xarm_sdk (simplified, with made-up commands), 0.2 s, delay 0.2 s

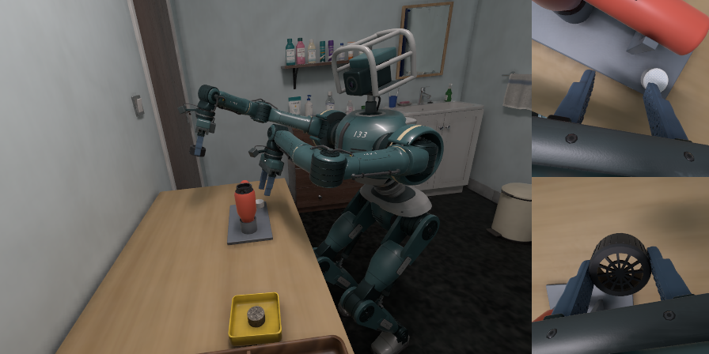R 621 -244 255, 36 -2 -93, -17 -98 -5, 57. L 429 -78 109, 33 -1 -94, -5 -100 -1, 54. Base. Camera 733 777 530, -32 -87 -38, -92 38 -9
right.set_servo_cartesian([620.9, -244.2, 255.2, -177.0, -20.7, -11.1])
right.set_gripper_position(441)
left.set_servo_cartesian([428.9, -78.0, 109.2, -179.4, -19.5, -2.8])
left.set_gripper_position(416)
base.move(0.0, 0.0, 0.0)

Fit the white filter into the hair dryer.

right.set_servo_cartesian([620.8, -244.3, 255.5, -177.0, -20.7, -11.1])
right.set_gripper_position(366)
left.set_servo_cartesian([433.5, -136.5, 85.8, -180.0, -19.6, -4.4])
